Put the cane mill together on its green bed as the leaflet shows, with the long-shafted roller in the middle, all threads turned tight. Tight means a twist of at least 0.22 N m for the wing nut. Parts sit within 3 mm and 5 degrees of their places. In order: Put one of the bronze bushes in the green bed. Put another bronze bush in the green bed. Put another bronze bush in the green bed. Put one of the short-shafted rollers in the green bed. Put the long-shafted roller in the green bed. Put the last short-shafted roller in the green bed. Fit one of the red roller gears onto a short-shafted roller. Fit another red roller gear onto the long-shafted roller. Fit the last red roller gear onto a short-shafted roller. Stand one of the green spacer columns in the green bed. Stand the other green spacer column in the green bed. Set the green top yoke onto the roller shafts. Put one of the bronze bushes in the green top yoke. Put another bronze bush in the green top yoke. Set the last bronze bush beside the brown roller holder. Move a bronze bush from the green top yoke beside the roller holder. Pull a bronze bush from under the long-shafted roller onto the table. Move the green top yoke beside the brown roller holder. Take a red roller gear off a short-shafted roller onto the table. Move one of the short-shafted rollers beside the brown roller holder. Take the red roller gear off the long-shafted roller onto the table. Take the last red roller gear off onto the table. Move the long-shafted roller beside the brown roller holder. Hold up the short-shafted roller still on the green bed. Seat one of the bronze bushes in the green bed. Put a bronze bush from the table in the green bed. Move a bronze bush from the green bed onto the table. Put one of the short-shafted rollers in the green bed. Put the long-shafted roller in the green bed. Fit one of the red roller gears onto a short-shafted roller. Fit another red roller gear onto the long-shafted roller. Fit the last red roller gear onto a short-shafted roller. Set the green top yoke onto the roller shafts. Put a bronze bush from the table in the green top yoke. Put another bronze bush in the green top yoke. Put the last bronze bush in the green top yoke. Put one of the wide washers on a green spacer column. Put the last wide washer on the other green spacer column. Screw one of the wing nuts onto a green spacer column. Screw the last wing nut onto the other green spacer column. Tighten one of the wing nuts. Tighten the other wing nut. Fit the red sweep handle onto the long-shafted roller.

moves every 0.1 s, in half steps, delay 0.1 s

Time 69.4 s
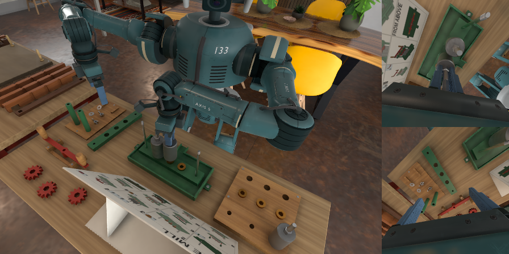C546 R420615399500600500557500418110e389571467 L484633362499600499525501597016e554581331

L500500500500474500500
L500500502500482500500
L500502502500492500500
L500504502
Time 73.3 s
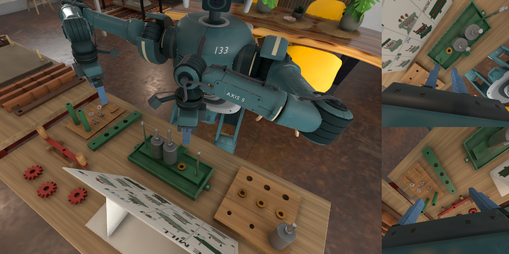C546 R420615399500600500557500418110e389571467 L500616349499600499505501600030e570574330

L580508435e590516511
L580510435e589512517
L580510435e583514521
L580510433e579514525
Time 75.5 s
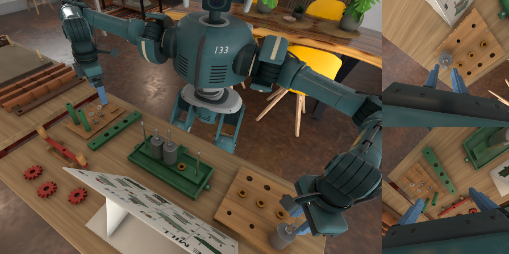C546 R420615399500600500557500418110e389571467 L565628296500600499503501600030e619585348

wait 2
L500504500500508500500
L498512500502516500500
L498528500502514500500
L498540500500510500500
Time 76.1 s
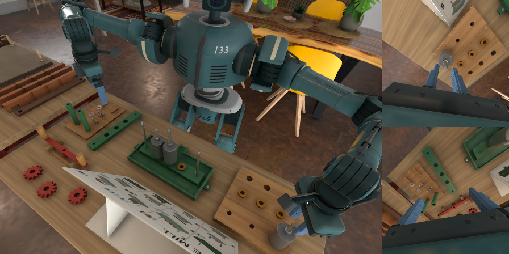C546 R420615399500600500557500418110e389571467 L565630296500600500511500599030e619585348

L500546500
L500546500
L500536500
L500524500
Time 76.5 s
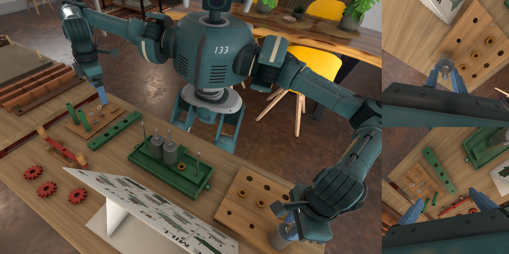C546 R420615399500600500557500418110e389571467 L565640296500600499514501599030e620588348

L500514500
L500508500
hold
hold
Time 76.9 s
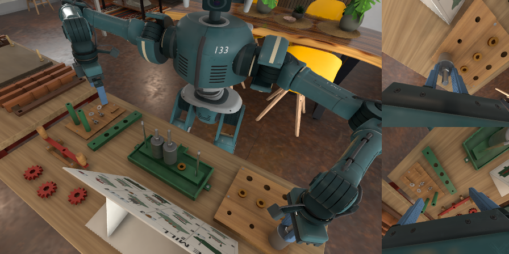C546 R420615399500600500557500418110e389571467 L565643296500600499513501599030e620589348

L500500500500500500470
hold
hold
hold
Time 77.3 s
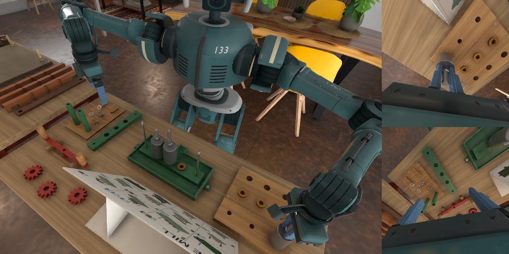C546 R420615399500600500557500418110e389571467 L565643296500600499513501599017e620589348

hold
hold
L502494500
L502486500
L500480500
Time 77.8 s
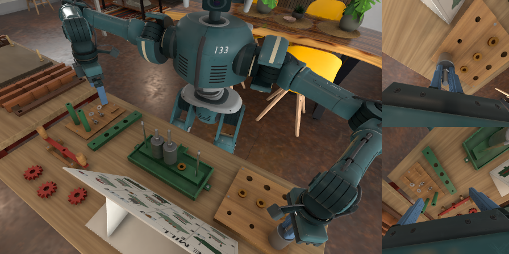C546 R420615399500600500557500418110e389571467 L565643296500600499514501599016e620589348

L498474500
L498476500
L498476500
hold
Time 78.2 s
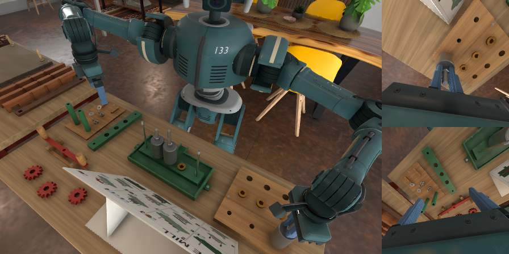C546 R420615399500600500557500418110e389571467 L565640296500600500513500599016e620588348

hold
hold
L500492500
L500490500
L498480500
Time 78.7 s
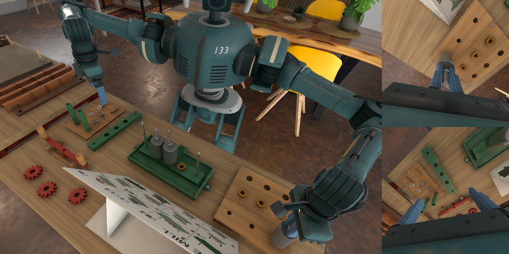C546 R420615399500600500557500418110e389571467 L565639295500600500513500599016e620588348

L496470502
L492462500
L486462501498500500500
L478464499e488486488
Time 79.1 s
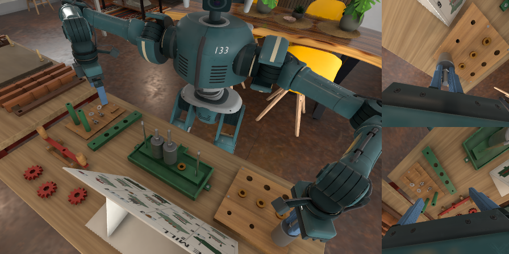C546 R420615399500600500557500418110e389571467 L564634295500600500513500599016e619587347

L468468501e482488487
L458470504500498500500e473488483
L450474506e473492481
L444476508e471492481
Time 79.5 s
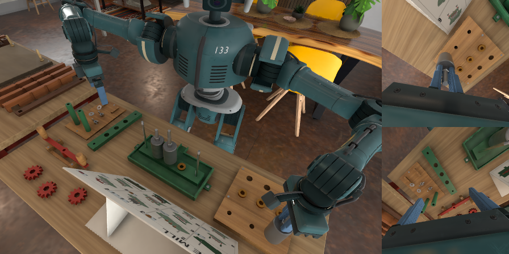C546 R420615399500600500557500418110e389571467 L556628296500600499513501599016e615585344

L440480512500498502500e467492479
L437484516e465496479
L435484520500498500500e463498479
L435486524e463494481
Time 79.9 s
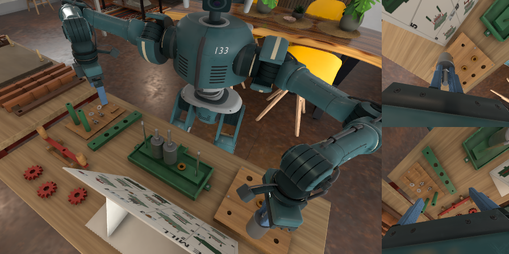C546 R420615399500600500557500418110e389571467 L543626298499600499511501599016e608584340

L437488528498498500500e461494481
L437490532e461492483
L437492536500498500500
L439492538
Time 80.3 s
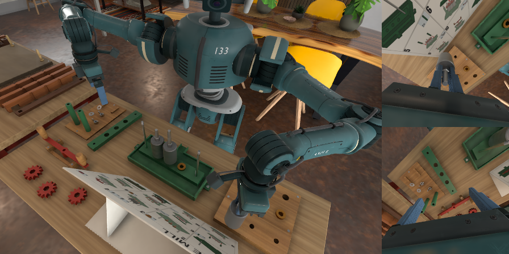C546 R420615399500600500557500418110e389571467 L529625305499600498510502599016e599583335

L441492542500498500500
L444494546
L446496548500498500500
L448496550
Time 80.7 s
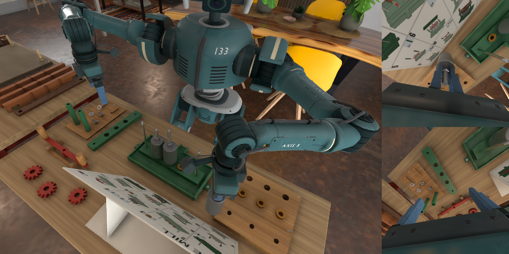C546 R420615399500600500557500418110e389571467 L517625314500600499509501600016e591583332

L452496554500498500500
L454496558e466494493
L456498560500498500500e462496493
L460498559500498500500e466494495
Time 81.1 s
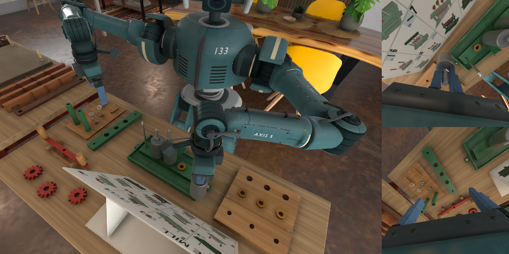C546 R420615399500600500557500418110e389571467 L506626326500600499507501600016e582583330

L464498563500498500500e464498495
Re500500500 L468498565500498500500e464498499
L470500569e466498497
Re500508498 L476504569500498500500e464500501
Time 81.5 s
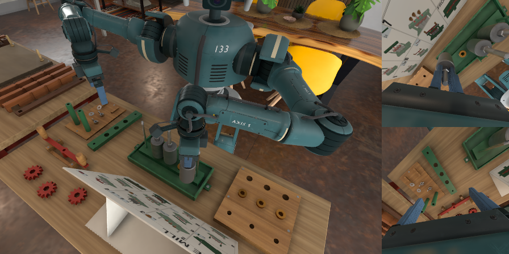C546 R420615399500600500557500418110e389570467 L498627339499600498506502600016e574582329

L478500565e468498499
L488504554e472498501
L493500538500498500500e482498501
L499502524e490502500
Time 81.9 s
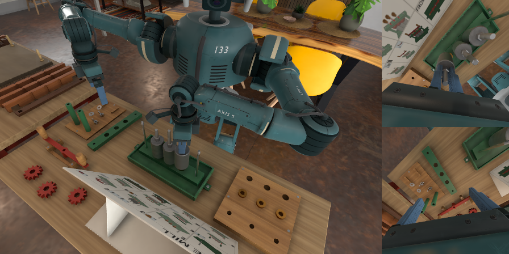C546 R420615399500600500557500418110e389571467 L495629352499600498505502600016e567583329

L498500512e494500500
L500498506e498498500
Le500498500
hold
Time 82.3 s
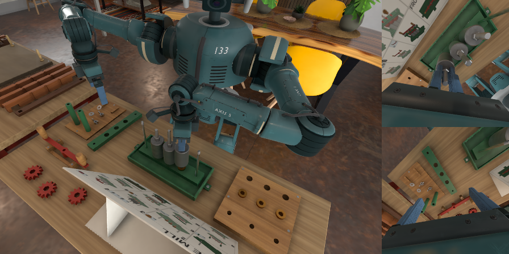C546 R420615399500600500557500418110e389571467 L494631355499600498504502600016e565583329

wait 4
L500496500
L500498500502500498500
L500502502
L500502502500498500500
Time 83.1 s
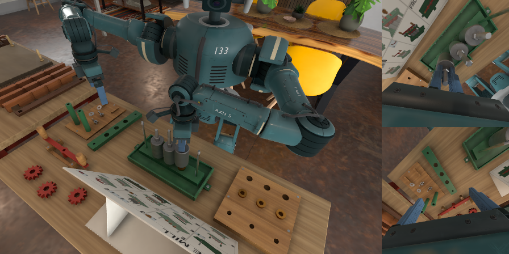C546 R420615399500600500557500418110e389571467 L495631354500600499504501600016e565584329

L500502502500490500500
L500502500500478500500
L500500502500470500500
L500500502500470500500
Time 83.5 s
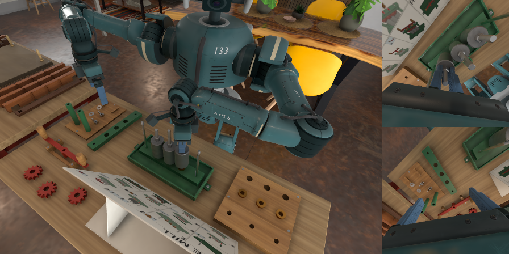C546 R420615399500600500557500418110e389571467 L494633355500600499496501600016e565585329

L500500502500478500500
L500502500
L502504500500498500500
L502504500
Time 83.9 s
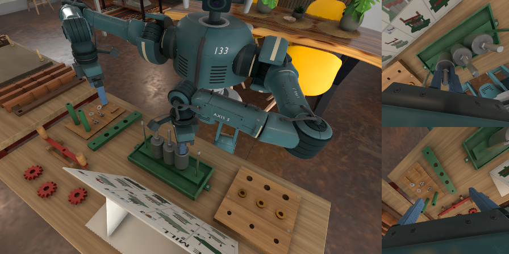C546 R420615399500600500557500418110e389571467 L494635355500600499480501598016e565586329

L500504500
L500504500
L500502502
L500500502
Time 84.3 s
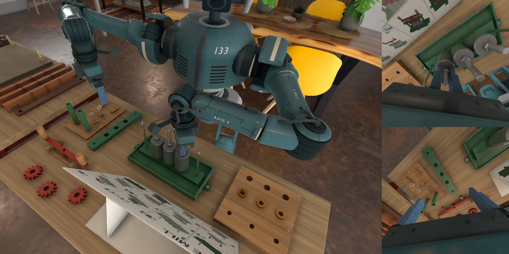C546 R420615399500600500557500418110e389571467 L495637355500600499480501598016e566587329

L500498500
hold
hold
L500494500
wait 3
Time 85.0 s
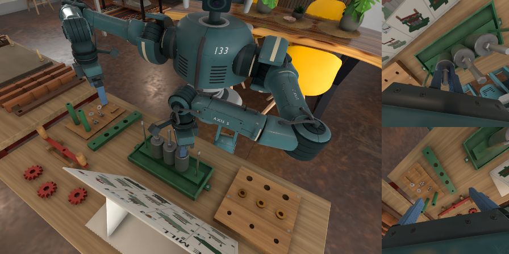C546 R420615399500600500557500418110e389571467 L495638355500600499480501598016e566588329

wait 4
R498492498500506500460 L500500500500500500511
R494486494500514500500 L500498500
R489488484500528500500 L500490500
R483494475500542500500 L500476500
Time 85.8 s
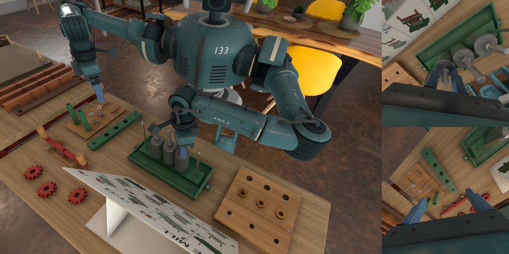C546 R419613398500600500550500414091e389571466 L494637355500600499480501598027e566588329

R479500467500554500500 L500456502
R479508461500558500500 L502442502
R478516455500562500500e503474466 L504446500
R476522449500562500500e501482462 L510462498
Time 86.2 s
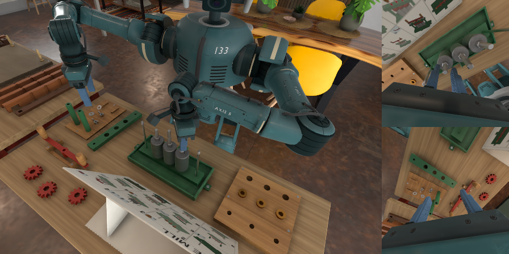C546 R415614391500600500512500401070e389567462 L495627355500600499480501598027e565583329

R476526443500562502500e498492454 L522474493
R480534441500560502500e500492448 L538478489
R484538437500558500500e504486444 L557478484
R484542435498556500500 L577480481
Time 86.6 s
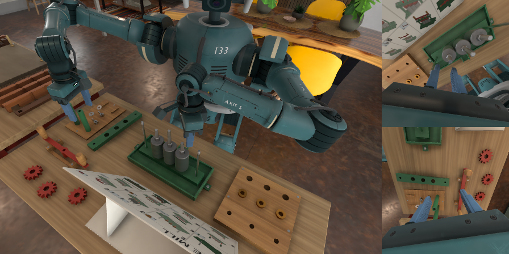C546 R410620378500600501466501406070e389564451 L501621353500600499480501598027e570580329

R485546430498554502500 L591482477
R487550430500550502500e506514432 L599482474
R489552426500546500500e509520426 L603484472
R493556424498542500500e515516425 L605486472
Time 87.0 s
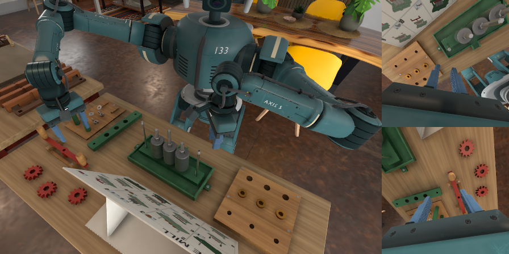C546 R407630363500600501432501426070e391564437 L521617348500600499480501598027e590580332

R497556424498538502500e521514423 L603488474
R501556424498534500500e525520421 L603488474
R503556424498530500500 L603490472
R507556426498524500500 L603492472
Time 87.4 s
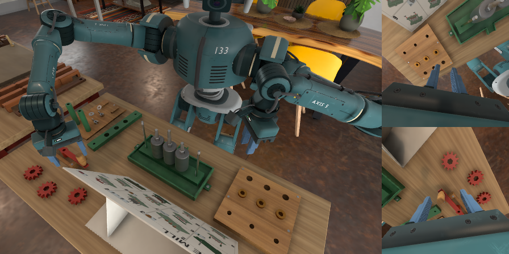C546 R407643346501600501415501448070e395568420 L543614342500600500480500598027e613581343

R511554430500518502500 L605492474
R514548437500514500500 L605494474
R512536454498508500500 L597498474
R509526470 L587500477498500500500
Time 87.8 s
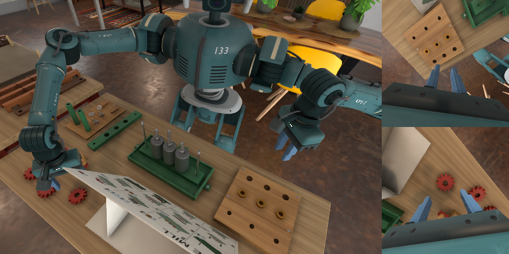C546 R410654332501600501408501460070e403575404 L566613336500600500480500598027e631583360

R505518484 L567502482
R502510494 L546506488
R500504498 L524508493
L510508498
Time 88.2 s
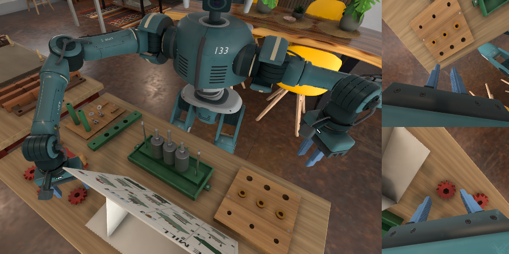C546 R411657329500600500408500460070e406579400 L579614333499600499480501598027e639584372

R500500500 L504506498
hold
L500500500
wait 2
R500508500500502500500
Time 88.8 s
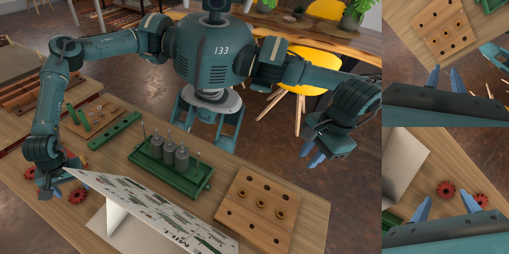C546 R411657329500600500408500460070e406579400 L580615332499600499480501598027e639584374

R498520500
R496532500500502500500
R496540500500502502500
R498534500500502502500
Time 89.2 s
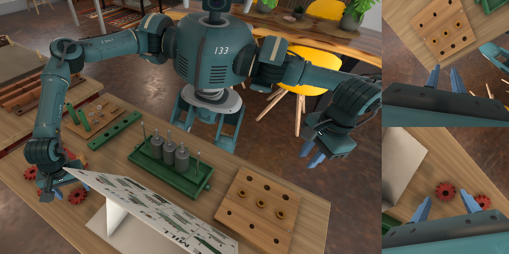C546 R410661329500600500408500461070e406581399 L580615332499600499480501598027e639584374

R500524500
R500514500
R502508500
R500504500
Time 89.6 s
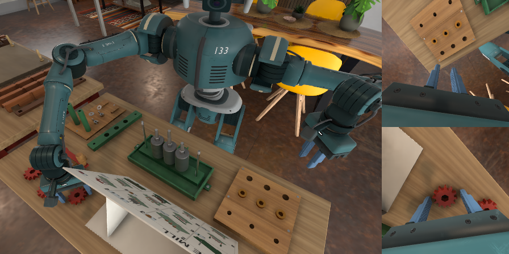C546 R410667329500600500407500462070e407584398 L580615332499600499480501598027e639584374

hold
hold
R500500500500500500460
R500500500500500500460
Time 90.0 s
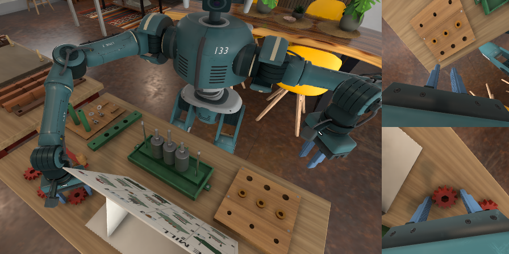C546 R410668329499600500407500462070e407584398 L580615332499600499480501598027e639584374

R502500500500500500460
R500500500500500500460
R500500500500500500490
R500500500500500500490
R500500500500500500490
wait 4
R500486500
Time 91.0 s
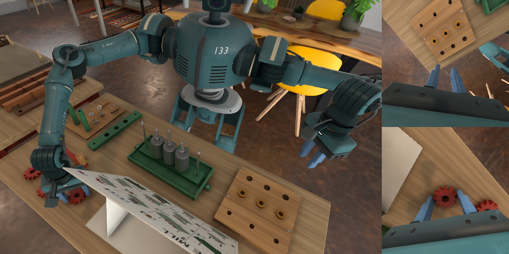C546 R410668329500600500407500462056e407584398 L580615332499600499480501598027e639584374

R500468500
R502442500
R502424500
R502412500e496450512
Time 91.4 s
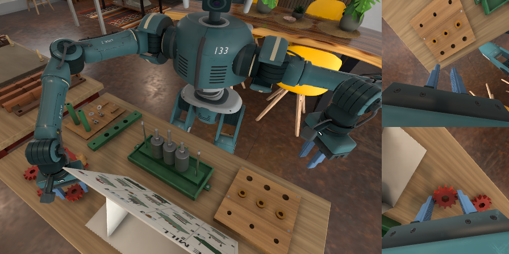C546 R410659329499600500407500462056e406581399 L580615332500600499480501598027e639584374

R506410502e498450512
R508414502500498500500e500456510
R508418502e500462512
R510422504500496500500e502464510
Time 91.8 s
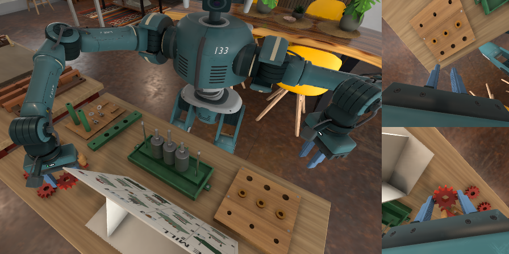C546 R411640329499600500408499462056e405571402 L580615332500600499480501598027e639584374

R512428504e504466510
R514434503500496500500e504470508
R518438503500496498500e506470506
R520440505500496498500
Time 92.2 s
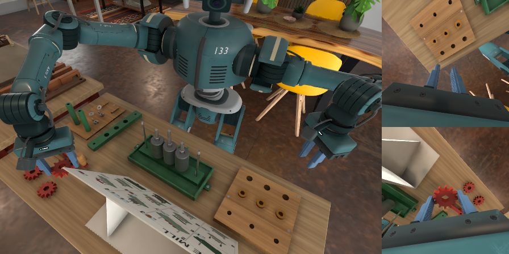C546 R414625330500600500409500459056e406563404 L580615332499600499480501598027e639584373

R522444507502494500500
R524448507500494500500
R528452507500494500500
R530456509500494500500
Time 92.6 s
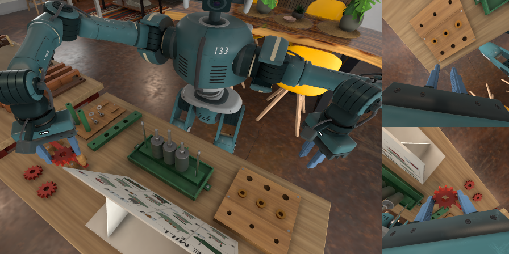C546 R419613332500600500411500455056e407557406 L580615332500600499480501598027e639584374

R534460511500492500500
R536466511500492500500
R540468511500492500500
R542474512500492500500
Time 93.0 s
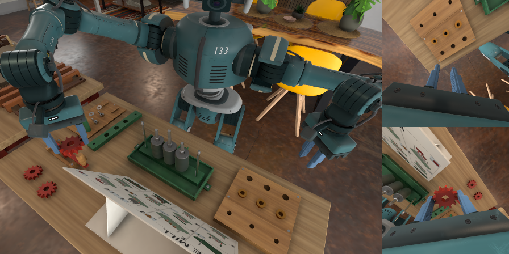C546 R427605334500600500413500450056e409553407 L580615332500600499480501598027e639584374

R547478514500490500500
R551482514500490500500
R553486514500490500500
R557492516502488498500
